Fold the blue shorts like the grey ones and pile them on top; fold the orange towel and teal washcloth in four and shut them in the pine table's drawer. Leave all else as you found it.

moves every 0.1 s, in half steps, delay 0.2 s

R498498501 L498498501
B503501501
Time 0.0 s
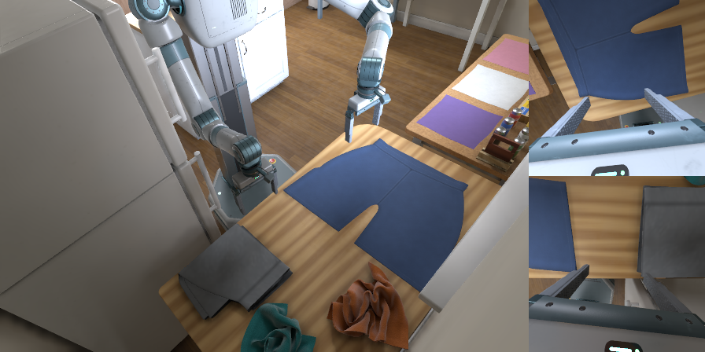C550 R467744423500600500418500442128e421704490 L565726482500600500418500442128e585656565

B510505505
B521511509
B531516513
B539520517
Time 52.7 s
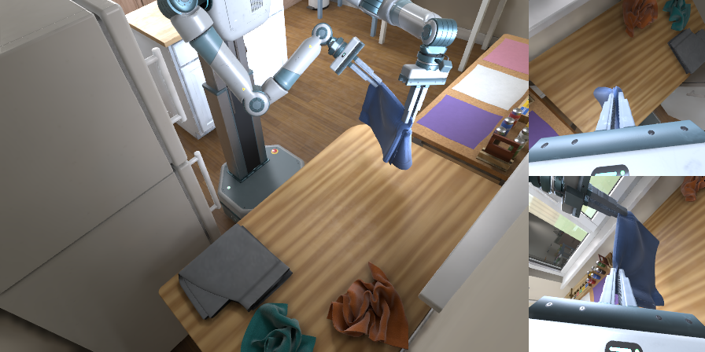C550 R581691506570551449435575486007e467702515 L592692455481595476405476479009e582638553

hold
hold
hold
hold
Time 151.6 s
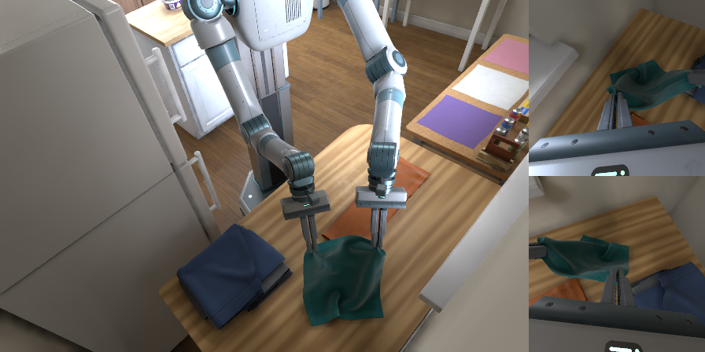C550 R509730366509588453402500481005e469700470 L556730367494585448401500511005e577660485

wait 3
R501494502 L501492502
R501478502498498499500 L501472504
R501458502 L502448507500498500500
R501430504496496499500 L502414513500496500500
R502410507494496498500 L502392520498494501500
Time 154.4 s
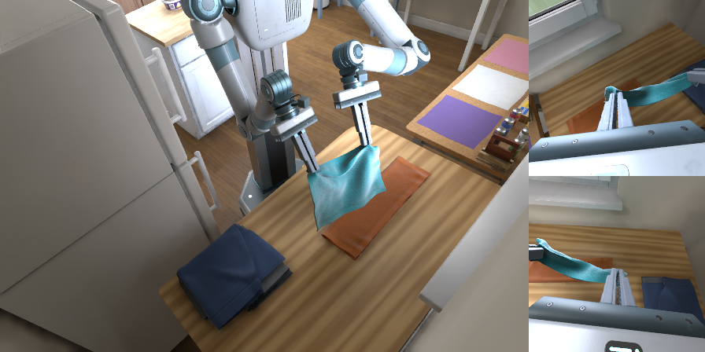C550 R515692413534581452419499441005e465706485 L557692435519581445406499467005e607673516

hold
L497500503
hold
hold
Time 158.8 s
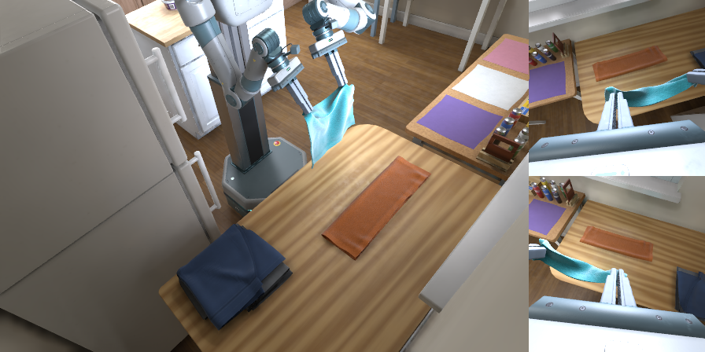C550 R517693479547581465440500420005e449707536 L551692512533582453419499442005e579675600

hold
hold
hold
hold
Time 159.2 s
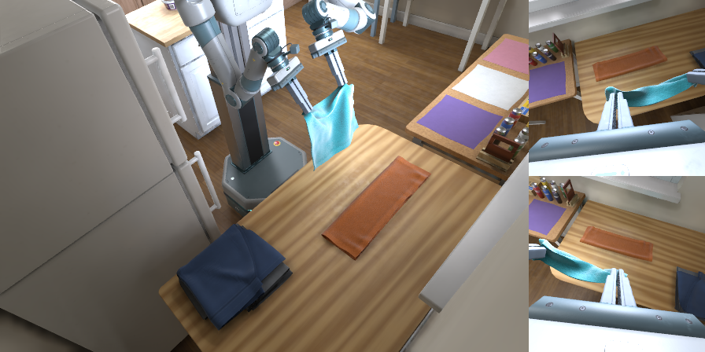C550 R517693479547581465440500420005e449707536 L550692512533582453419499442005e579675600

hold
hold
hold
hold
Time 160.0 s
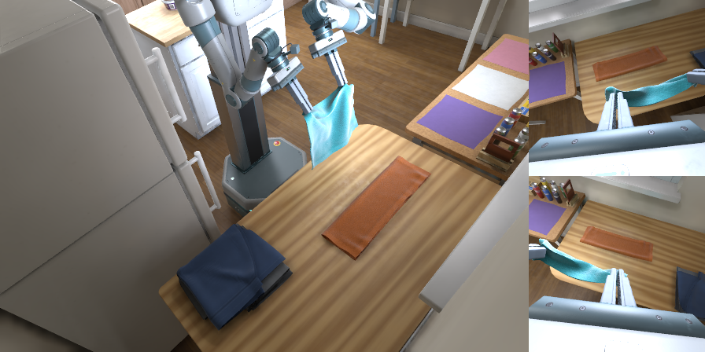C550 R517693479547581465440500420005e449707536 L550692512533582453419499442005e579675600

hold
hold
hold
hold
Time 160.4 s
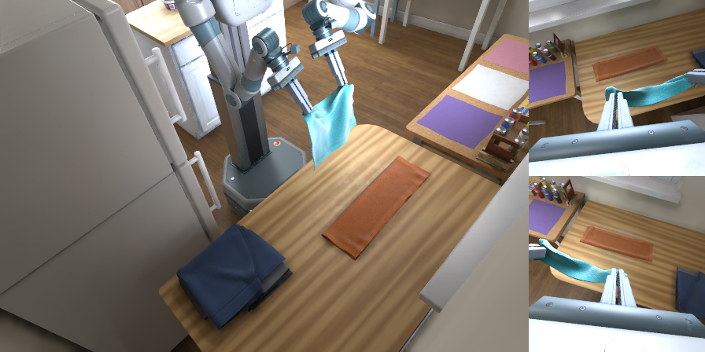C550 R517693479547581465440500420005e449707536 L550692512533582453419499442005e579675600

hold
hold
hold
hold
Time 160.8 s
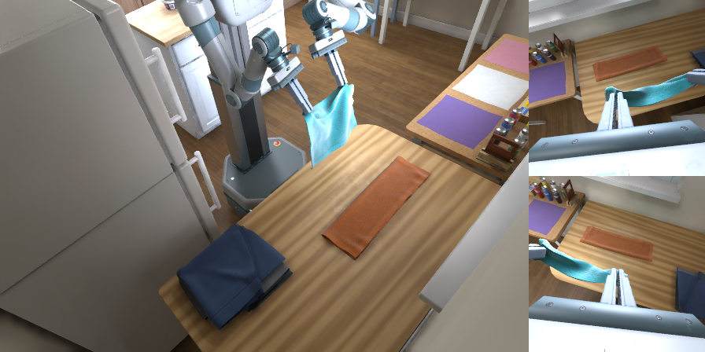C550 R517693479547581465440500420005e449707536 L550692512533582453419499442005e579675600

hold
hold
hold
hold
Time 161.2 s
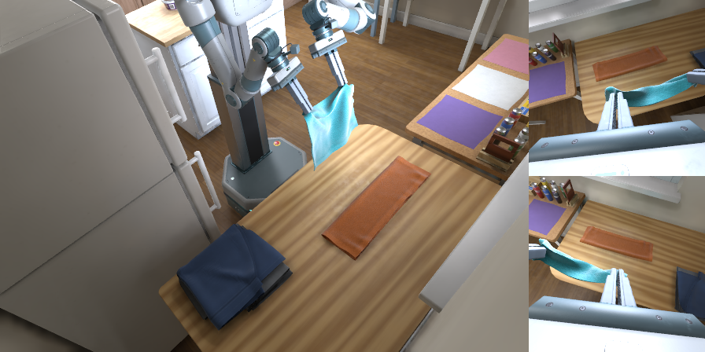C550 R517693479547581465440500420005e449707536 L550692512533582453419499442005e579675600

hold
hold
hold
hold
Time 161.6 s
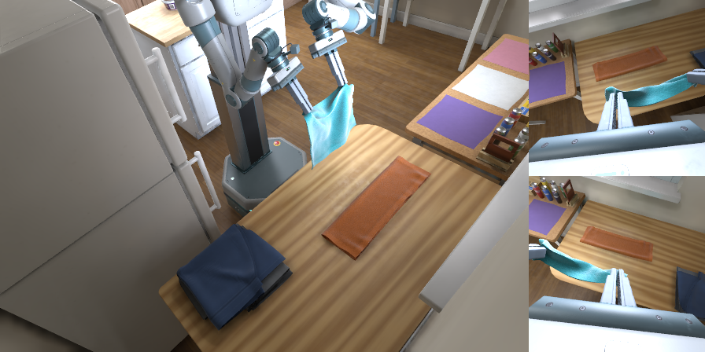C550 R517693479547581465440500420005e449707536 L550692512533582453419499442005e579675600

hold
hold
hold
hold
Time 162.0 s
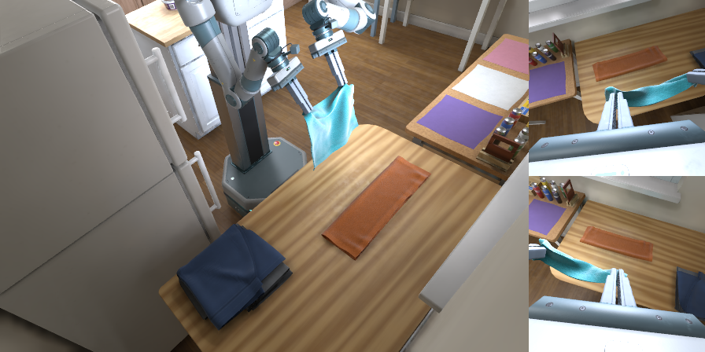C550 R517693479547581465440500420005e449707536 L550692512533582453419499442005e579675600

hold
hold
hold
hold
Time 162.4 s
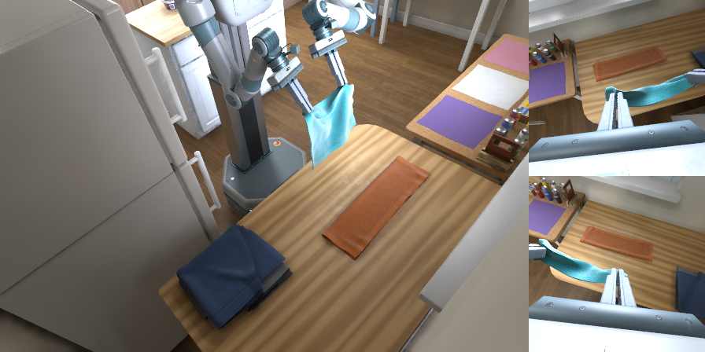C550 R517693479547581465440500420005e449707536 L550692512533582453419499442005e579675600

hold
hold
hold
hold
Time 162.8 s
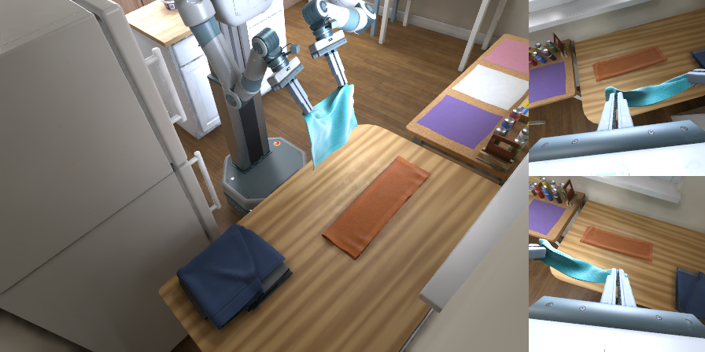C550 R517693479547581465440500420005e449707536 L550692512533582453419499442005e579675600

R496504501500502500500 L497506503500498500500
R493510502 L496514505
R491518503502504501500 L496526507500496500500
R488524505501506502500 L497534510502494501500
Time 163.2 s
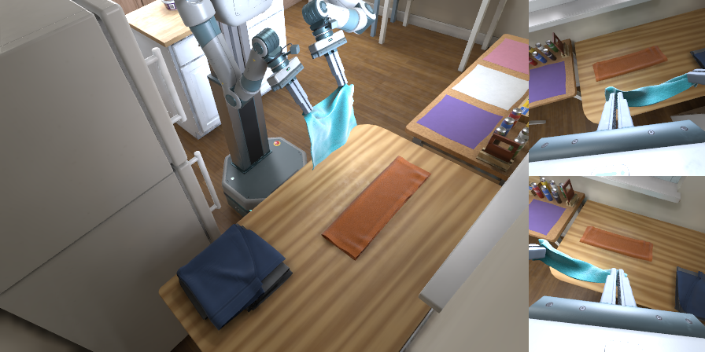C550 R517693479547581465439500420005e449707536 L550693512533582453419499442005e579675600

R486528504501508502500 L496542513502492501500
R487530502499508502500 L496544513502492501500
R485532502501508502500 L494544513500492500500
R485530502502508501500 L494542513500492500500
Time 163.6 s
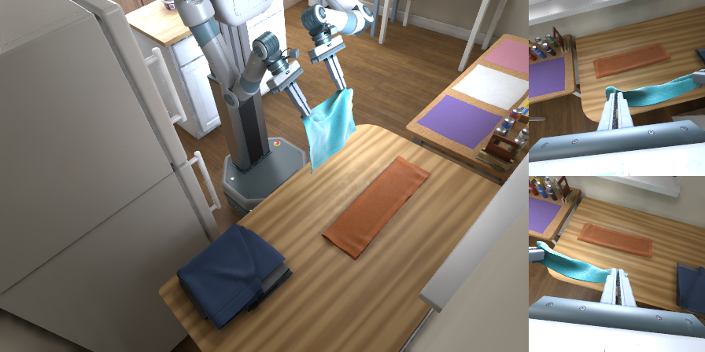C550 R515698479544582463436500423005e445709540 L550700513535582455421500439005e576679603

R487526502502506501500 L495536511500494500500
R489520503500506500500 L498528508500494500500
L498518506
hold
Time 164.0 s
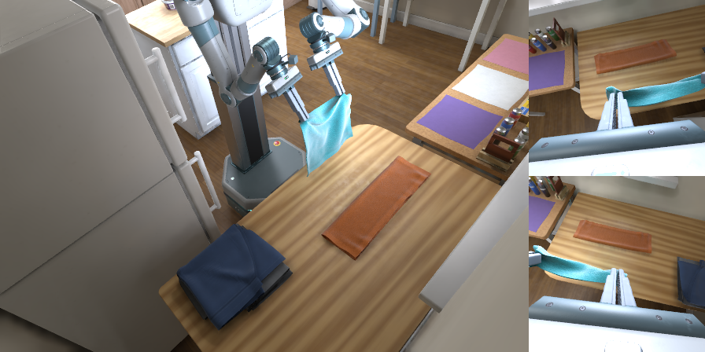C550 R513703480542582462433500425005e442710543 L549706515536582456424500436005e574682606

hold
R499500502
L498498501
hold
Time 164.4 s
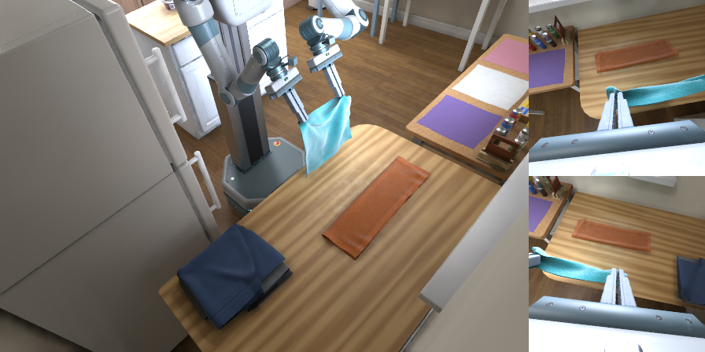C550 R513703480542582462433500426005e441710544 L550707515537582457424500435005e574683606

hold
hold
hold
hold
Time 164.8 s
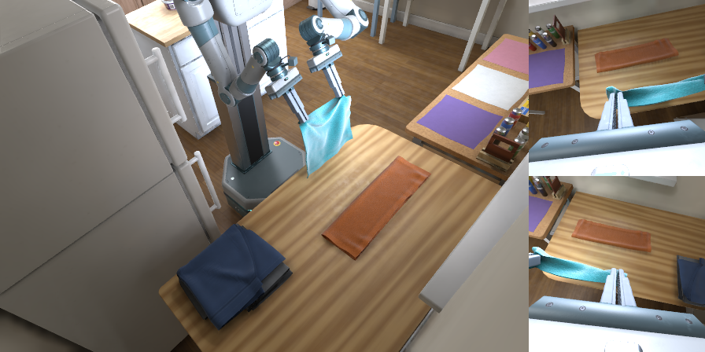C550 R513703480542582462433500426005e441710544 L549707515537582457424500435005e574683606

hold
hold
hold
hold
R498498501
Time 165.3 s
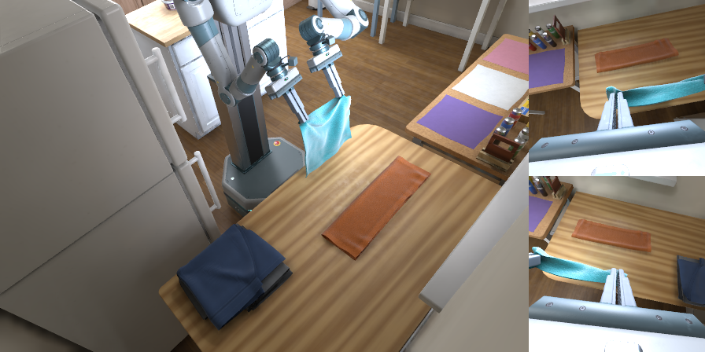C550 R513703480542582462433500426005e441710544 L549707515537582457424500435005e574683606

hold
hold
hold
R502508501 L499510502
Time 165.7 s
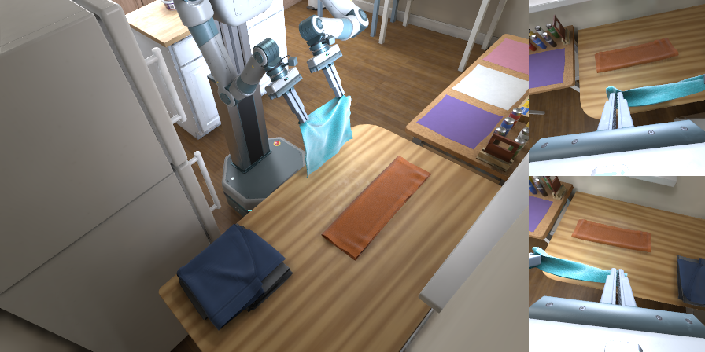C550 R513703480542582462433500426005e441710544 L549707515537582457424500435005e574683606

R505520497 L502524501e504500507
R514534490 L507538496e504502514
R522540482 L516546490
R532538472502500501500 L525546480502500501500
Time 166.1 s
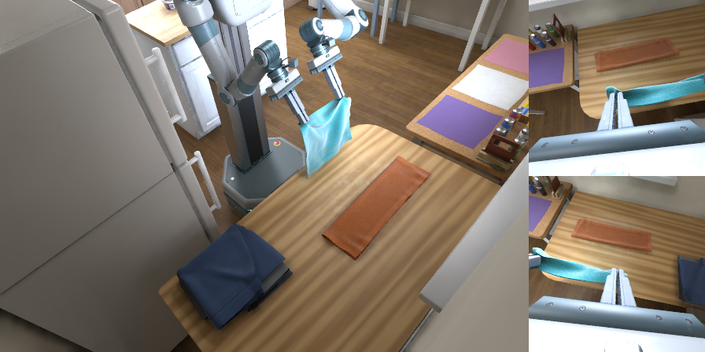C550 R513705479542582462433500426005e441710545 L550710515537582457424500435005e574683607

R538536464 L532542470
R541534460501500502500 L539536462
R539536460 L542534458
R536538463 L539534460501500502500
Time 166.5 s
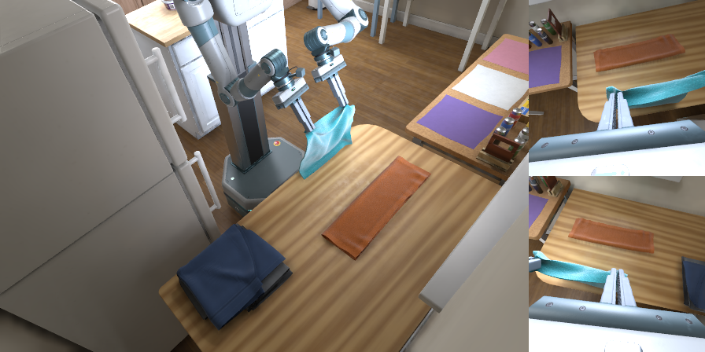C550 R520713474541583463433500426005e442710543 L555718511537583458424500435005e574683608

R536540465502500501500 L536536463
R533542466 L536538465501500502500
R533544466501500502500 L536542465e502492488
R533544466501500502500 L535544467501500502500
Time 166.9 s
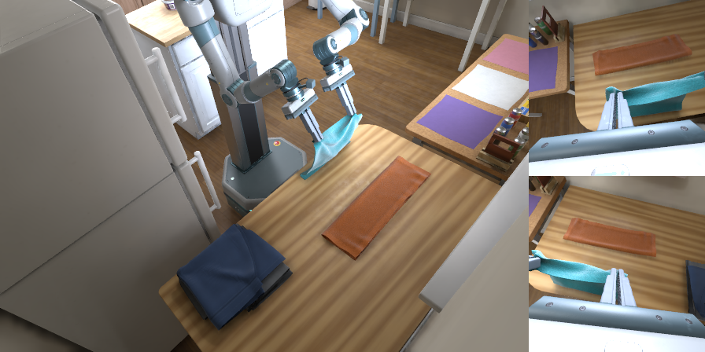C550 R526720467540584464433500426005e445709539 L561725504536584459424500435005e574682607

R533546468 L533546466
R530548469502500501500 L533546468501500502500
R530548471502500501500 L533546468501500502500
R527550473501500502500 L531546468503500503500
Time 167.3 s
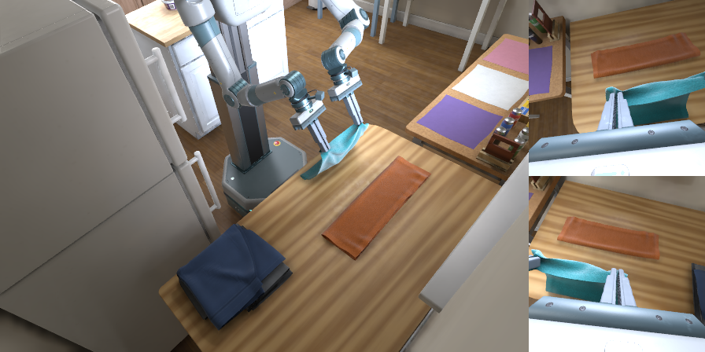C550 R532728461539585464433500426005e447707536 L567733498535585460424500435005e574682605

R527552473501500502500 L530546469
R527552473501500502500 L530548469504500501500
R527552475501500502500 L529548473
R521546479501500502500 L524542476501500502500
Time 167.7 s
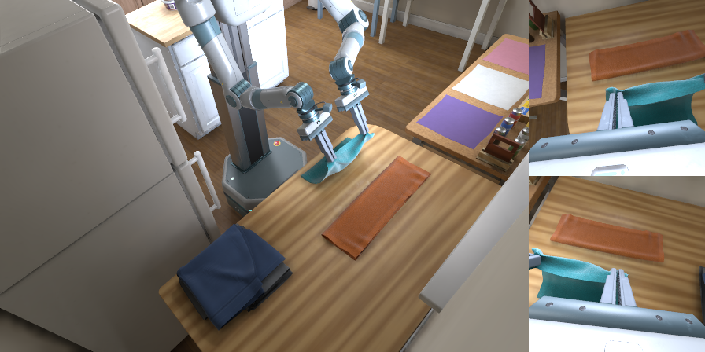C550 R537737457538586465433500426005e450706533 L573741493533586461424500435005e572681601

R515534484 L520532483
R509520492 L511518491
L503508497500500500500
hold
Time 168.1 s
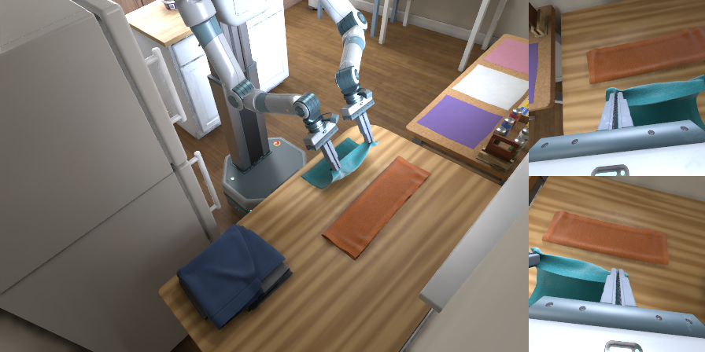C550 R540743453537587466433500426005e452705530 L577747489532587462424500435005e570682598

hold
hold
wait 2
L500498500
hold
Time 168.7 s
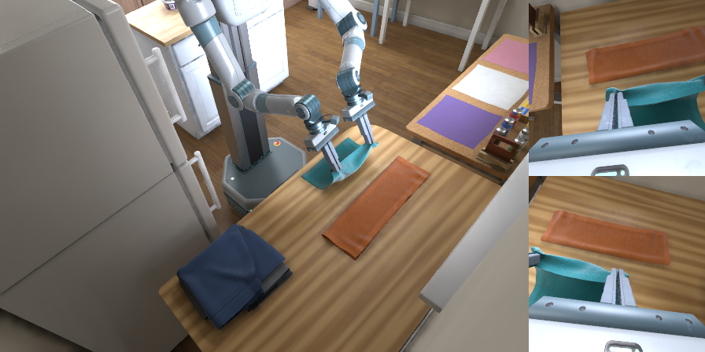C550 R540744453537587466433500426005e452705530 L577748489532587462424500435005e570682598

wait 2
R504494495 L505494497
R510490488 L511490491
R518484481 L520484483e510482480
R525482474501500498500 L525480474499500498500
R528478471499500498500 L528478471
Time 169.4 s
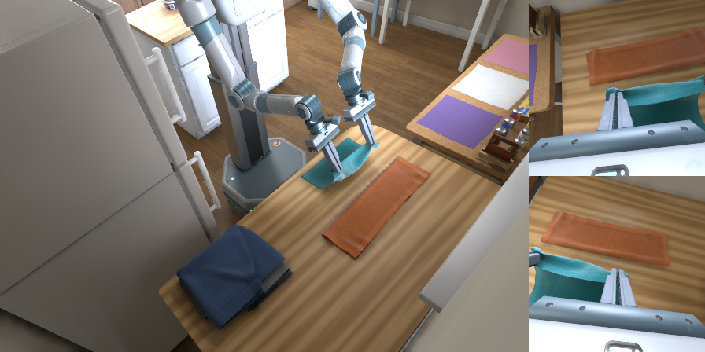C550 R541743452537587466433500426005e453705530 L578747488532587462424500435005e570681597

R530476469 L530476469497500497500
R530476469 L530476469
R528476471499500498500 L530476469
R525480474 L525480474498500499500
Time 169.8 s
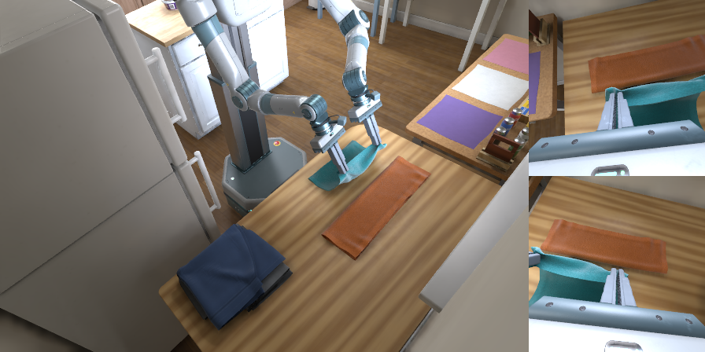C550 R546740447538586466433500426005e458701524 L583743482534586461424500435005e572677593

R518482481499500498500 L518482481
R512488489 L512488489
R506492495 L506492495
R502496501498500499500
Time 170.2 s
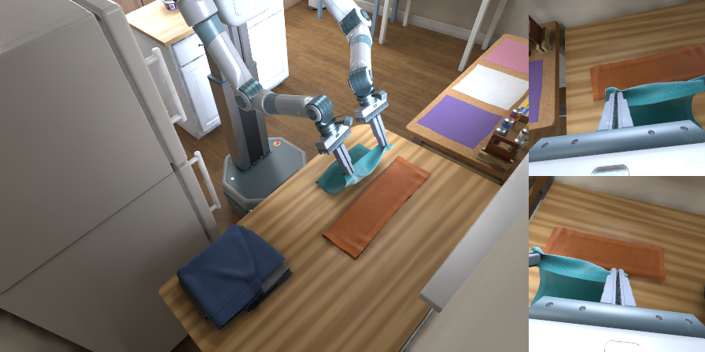C550 R550737443538586465433500426005e461699521 L587741478534586461424500435005e572675589

hold
R498498501
hold
hold
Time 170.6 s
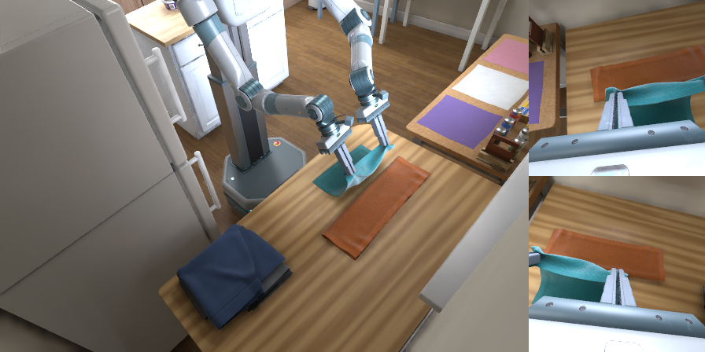C550 R550737443539585465433500426005e461699521 L587740478534585461424500435005e572675589

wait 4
R496506505500502500500 L496508505
R493518510 L495518511500502500500
R488534519500504500500 L490532518500504500500
R482542526502504501500 L489538524500504500500
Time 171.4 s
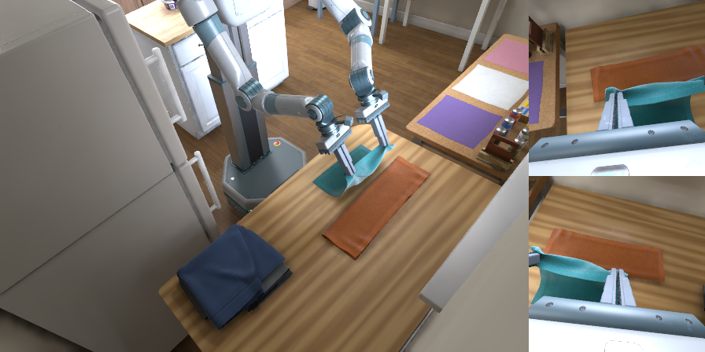C550 R550738443538585465432500426005e461699521 L587742478534586460424500435005e572676590

R477546533502504501500 L483540528500504500500
R474544536502504501500 L478538531502504501500e498514520
R471540541499504502500 L472534535502506501500
R466536544499504502500 L469528539
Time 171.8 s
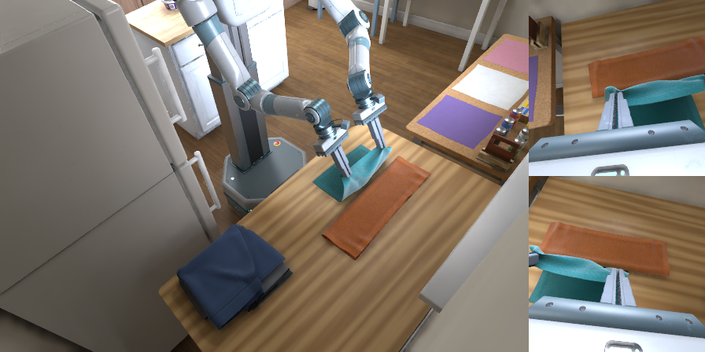C550 R548744447538586465431500428005e459701525 L585748482533586460423500437005e571678592

R463532545499504502500 L468528543502504501500
R461532545502504501500 L466528542
R462534543 L466528538500504500500
R462538541 L466530536
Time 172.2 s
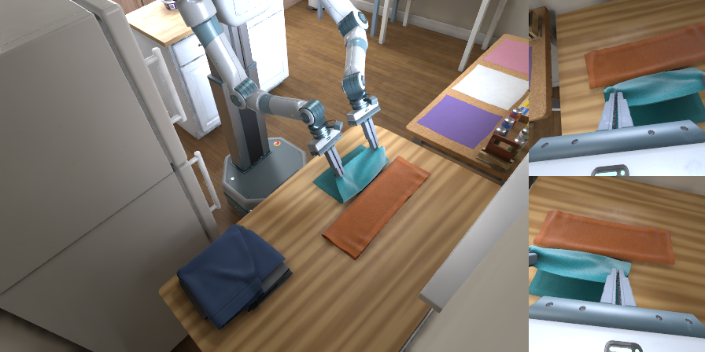C550 R542751454536586464429500429005e454705532 L581753488531586460421500439005e571681598

R464540537500502500500 L466534536
R466542536 L469534534
R466544536500502500500 L469538532
R469542534 L470538529
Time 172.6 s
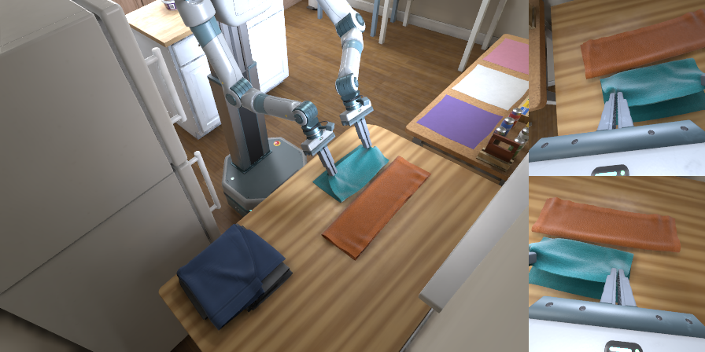C550 R536757460535586464428500430005e448708538 L575758494531586460420500440005e570685603

R473538527 L475534526
R478530523 L482526519
R486518512 L488516513
hold
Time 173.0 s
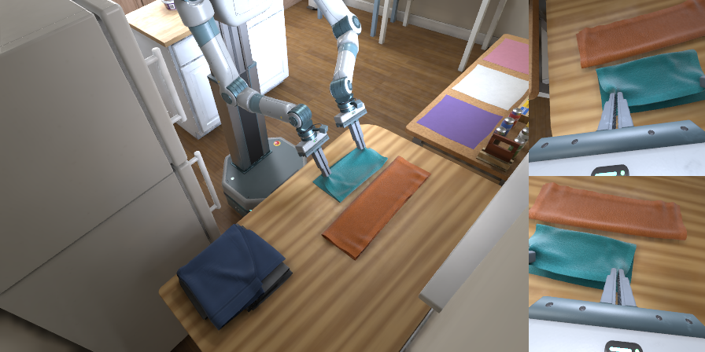C550 R531765465535586464428500431005e442710545 L571765499531586460420500440005e566689608

L498502501500502500500
Le506492495
hold
hold
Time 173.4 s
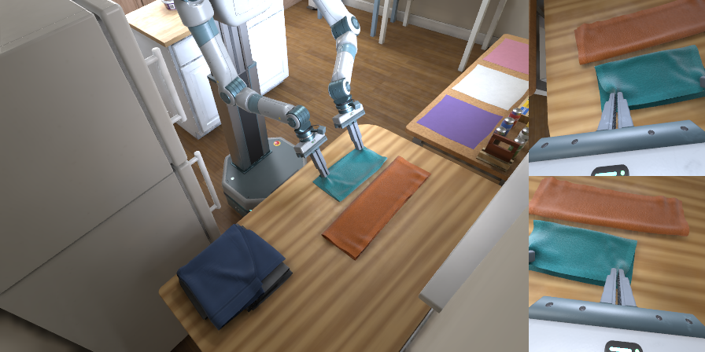C550 R531766466535586464428500431005e441710545 L570766499531586459420500440005e566690608

hold
hold
R496504505 L496504505
R495510509 L495510509
R493516510500502500500 L494516513
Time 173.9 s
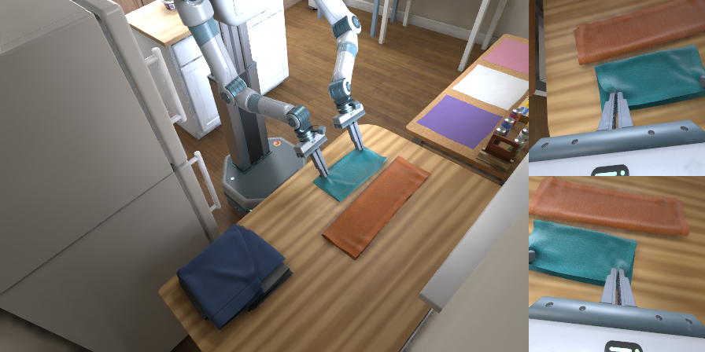C550 R531766466535586464428500431005e441710545 L570766499530586459420500440005e567689608

R492518512 L494516513
R492518512 L494518513
R492518512 L494518513
R493512508
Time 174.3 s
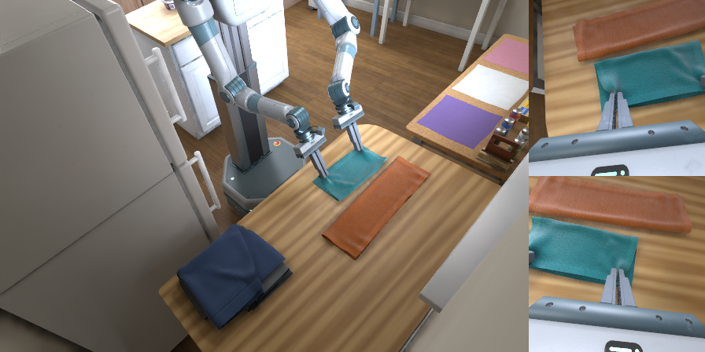C550 R530769468535586464427500431005e440710547 L570769501530586459420500440005e566690609

L498506508
hold
hold
hold
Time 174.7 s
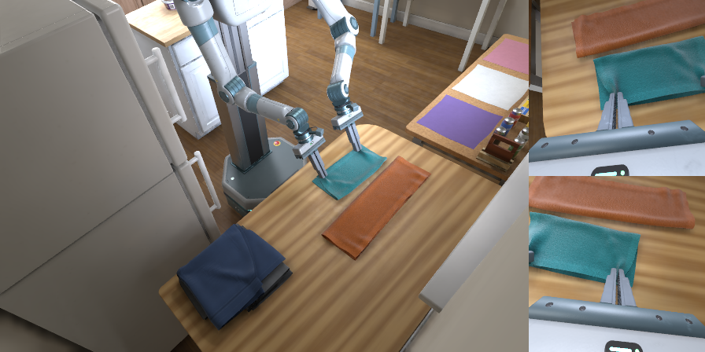C550 R529771469535586464427500431005e440710548 L569771502530586459420500440005e565691610

R494498498500500500515 L503498503500500500515
R491498495500500500524 L506498506500500500523
R488498492 L510498509
R488498490500500500508 L512498510500500500509
R486498490 L512498510
